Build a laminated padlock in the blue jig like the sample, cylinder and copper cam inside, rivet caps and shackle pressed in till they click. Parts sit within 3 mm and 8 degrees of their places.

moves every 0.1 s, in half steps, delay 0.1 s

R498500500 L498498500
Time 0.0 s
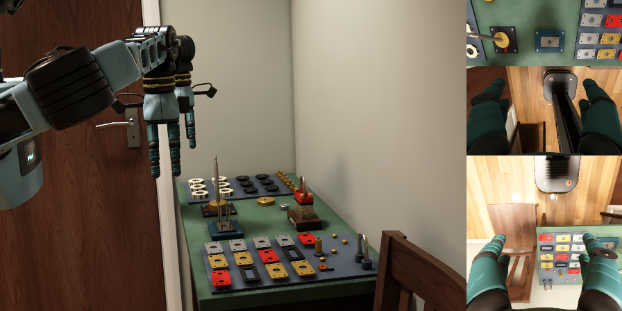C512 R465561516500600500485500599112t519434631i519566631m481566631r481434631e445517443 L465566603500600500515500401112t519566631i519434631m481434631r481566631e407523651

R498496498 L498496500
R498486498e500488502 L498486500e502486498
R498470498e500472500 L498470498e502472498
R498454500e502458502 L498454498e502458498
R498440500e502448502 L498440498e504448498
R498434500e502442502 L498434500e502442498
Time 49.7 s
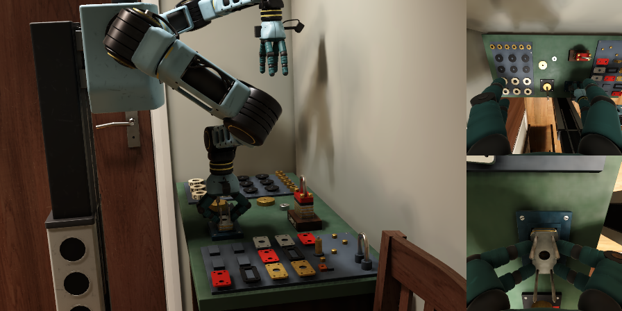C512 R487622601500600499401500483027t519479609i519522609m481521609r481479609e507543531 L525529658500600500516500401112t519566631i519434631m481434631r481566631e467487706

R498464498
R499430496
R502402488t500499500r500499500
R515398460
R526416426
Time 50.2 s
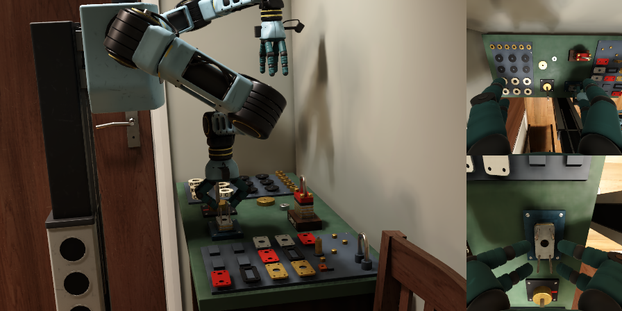C512 R487610600500600500401500483032t519476609i519524609m481524609r481476609e509540529 L525529658500600500516500401112t519566631i519434631m481434631r481566631e467487706

R538456394
R546494375
R551520366
R553532364
R553534364
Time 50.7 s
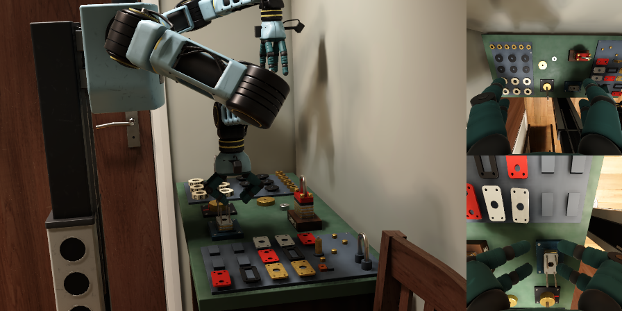C512 R497605575500600500401500483032t519476609i519524609m481524609r481476609e507529503 L525529658500600500516500401112t519566631i519434631m481434631r481566631e467487706

R551534364500502500500e445452388
R551534364
R551534364500502498500
R553534364
R551532366
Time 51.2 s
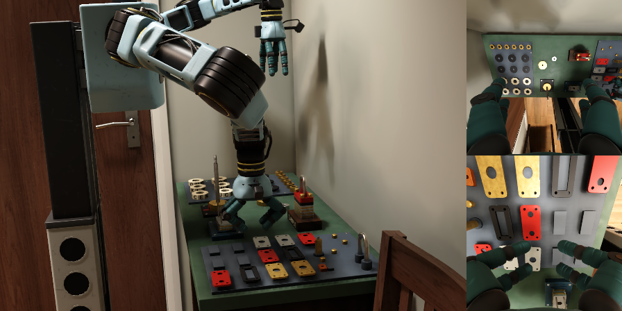C512 R506612550499600501401500484032t519476609i519524609m481524609r481476609e497522485 L525529658500600500516500401112t519566631i519434631m481434631r481566631e467487706

R546532375
R540532392
R528530424
R518524453
R509516477
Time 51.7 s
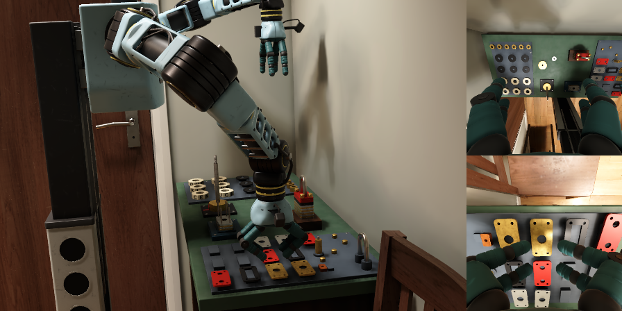C512 R515619527500600501401500484032t519476609i519524609m481524609r481476609e486517474 L525529658500600500516500401112t519566631i519434631m481434631r481566631e467487706

R503510490
R499504496
hold
hold
R500510500
R500522500
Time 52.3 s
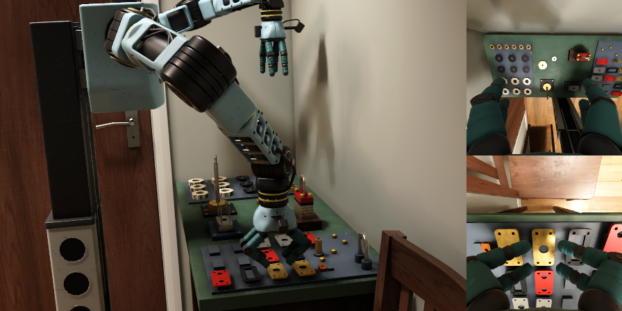C512 R516620526500600500401500484032t519476609i519524609m481524609r481476609e486517474 L525529658500600500516500401112t519566631i519434631m481434631r481566631e467487706

R500528500
R500526500
R498516500
R498508500
hold
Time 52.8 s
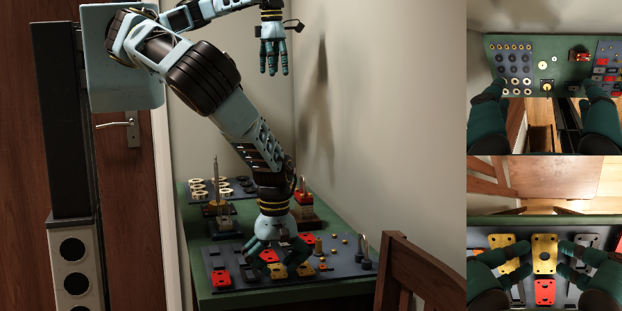C512 R516625526500600500401500484032t519476609i519524609m481524609r481476609e488519476 L525529658500600500516500401112t519566631i519434631m481434631r481566631e467487706

R498500500
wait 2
Rt500505500i500495500m500495500r500505500
hold
Rt500505500i500495500m500495500r500505500
Rt500500499i500499499m500499499r500501499
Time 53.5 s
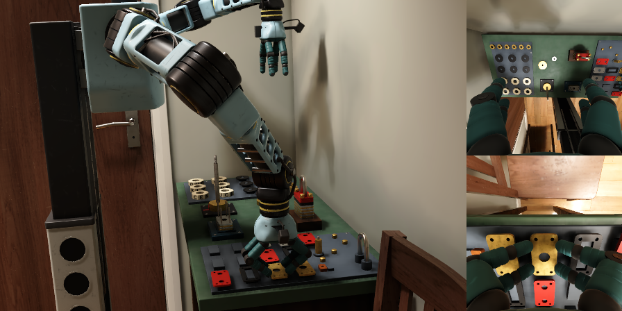C512 R516625526500600500401500484025t519480609i519521609m481520609r481480609e488519476 L525529658500600500516500401112t519566631i519434631m481434631r481566631e467487706

Rt500503499i500495498m500495498r500504498
Rt500504498i500494497m500494497r500506497
R498494502t500504498i500494497m500494497
R497482506i500493496m500493496r500507496
R487468526t500505497i500492496m500492496r500508496
R473456558i500492495m500491495r500508495
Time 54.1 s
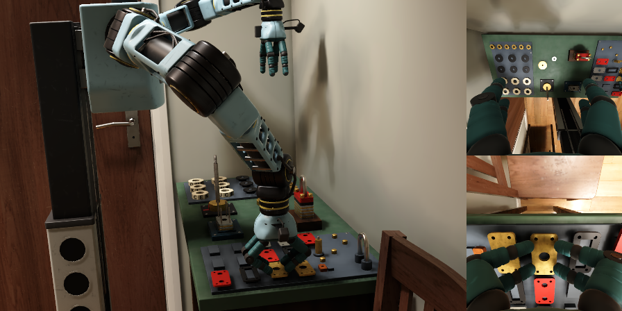C512 R516623527500600500401500484024t519480609i519520609m481520609r481480609e487519476 L525529658500600500516500401112t519566631i519434631m481434631r481566631e467487706

R462454592t500506497i500491495
R453458615e548518542
R448464628
R445468632
R443468635
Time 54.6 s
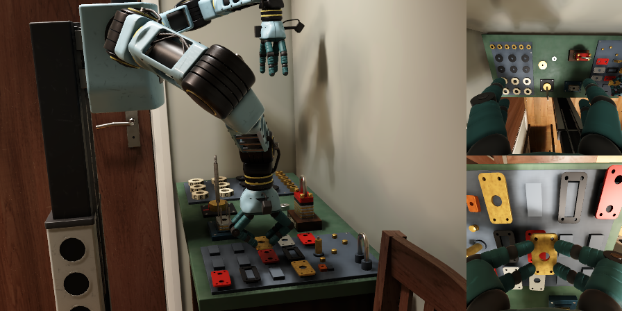C512 R507615549500600500401500484024t519480609i519520609m481520609r481480609e496522484 L525529658500600500516500401112t519566631i519434631m481434631r481566631e467487706

R443468635
R443468635
R443468633
R443468633
R443468633e538532630
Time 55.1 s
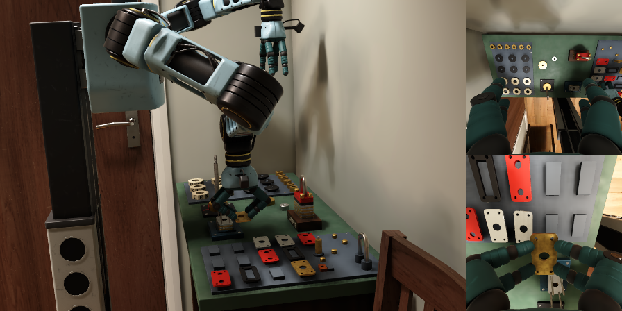C512 R497609577500600500401500484024t519480609i519520609m481520609r481480609e507532505 L525529658500600500516500401112t519566631i519434631m481434631r481566631e467487706

R446470626
R451476615
R460484592
R472496562
R482502535
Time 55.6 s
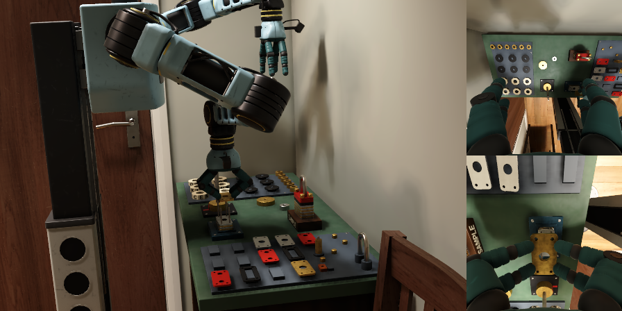C512 R488605598500600499401500484024t519480609i519520609m481520609r481480609e511536525 L525529658500600500516500401112t519566631i519434631m481434631r481566631e467487706

R492504515
R497504506
R498502502
hold
hold
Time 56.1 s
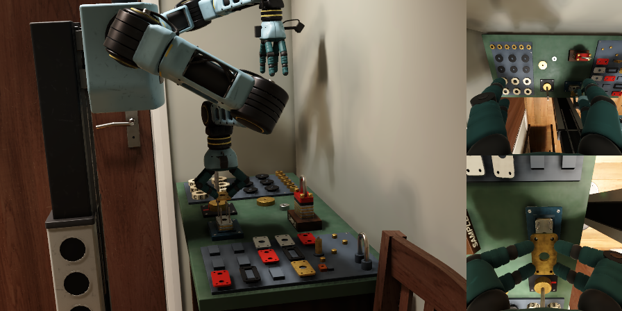C512 R487606602500600500401500484024t519480609i519520609m481520609r481480609e511538530 L525529658500600500516500401112t519566631i519434631m481434631r481566631e467487706

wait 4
R497498496
hold
hold
hold
R499510494
R501520490
R500528488
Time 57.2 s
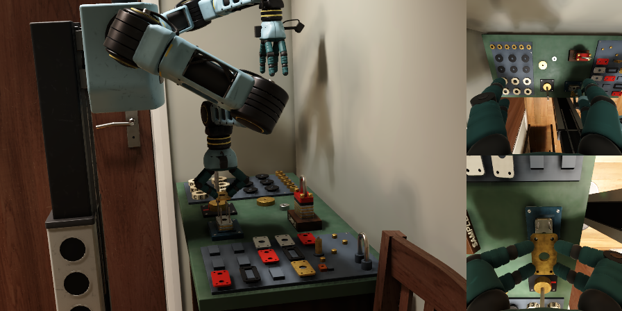C512 R487606601500600500401500484024t519480609i519520609m481520609r481480609e510538530 L525529658500600500516500401112t519566631i519434631m481434631r481566631e467487706

R501530490
R499532492
R499536496
R498542498
R498548498
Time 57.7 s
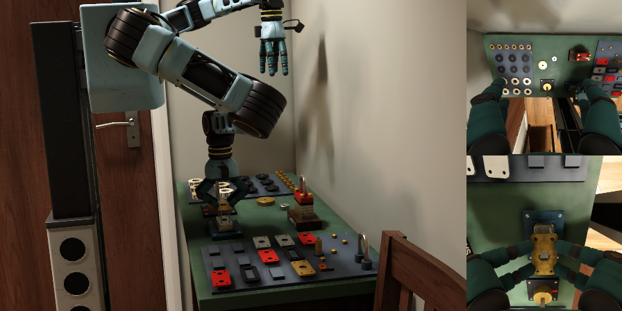C512 R487612600500600500401500484024t519480609i519520609m481520609r481480609e509540529 L525529658500600500516500401112t519566631i519434631m481434631r481566631e467487706

R498544498
R500532498
R500518498
hold
hold
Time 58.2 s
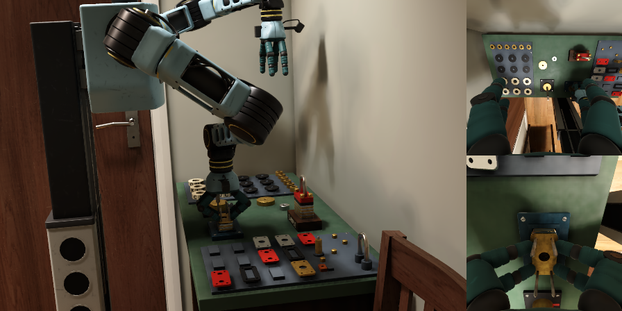C512 R487620600500600500401500484024t519480609i519520609m481520609r481480609e507543530 L525529658500600500516500401112t519566631i519434631m481434631r481566631e467487706

hold
R498500498t500504498i500493497m500493497r500506497
R498502498t500501499i500498499m500498499r500502499
R498500498t500499500i500501500m500501500r500499500
R498498498t500497500i500504500m500504500r500497500
R498486498t500496500r500496500
R500470498
R503442494m500502500
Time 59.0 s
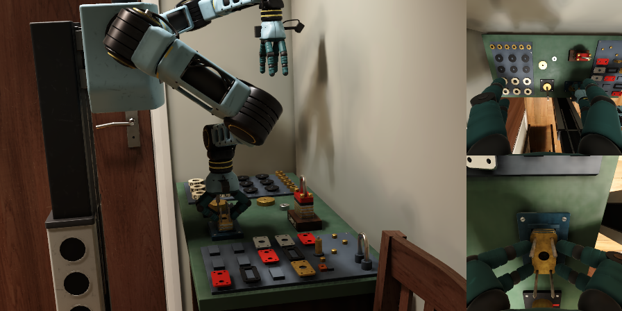C512 R487619600500600500401500484031t519476609i519523609m481523609r481477609e508542530 L525530658500600500516500401112t519566631i519434631m481434631r481566631e467487706

R508422483
R527428458500502500500
R545454429500504500500
R563492409500506500500
R569522398500506500500
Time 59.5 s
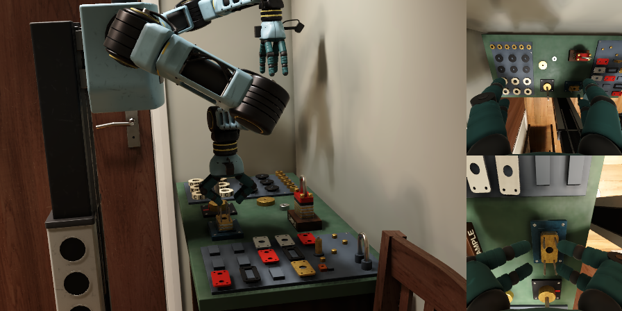C512 R494608591500600501401500486032t519476609i519524609m481524609r481476609e510535518 L525530658500600500516500401112t519566631i519434631m481434631r481566631e467487706

R569540396498506500500
R567546398498506500500
R561544411
R551542425500504500500
R535534447
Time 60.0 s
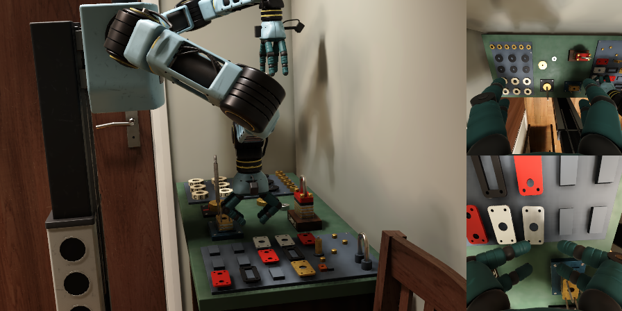C512 R507617572500600500401500489032t519476609i519524609m481524609r481476609e506531501 L525529658500600500516500401112t519566631i519434631m481434631r481566631e467487706

R520526467
R510516485500502498500
R503510494
hold
hold
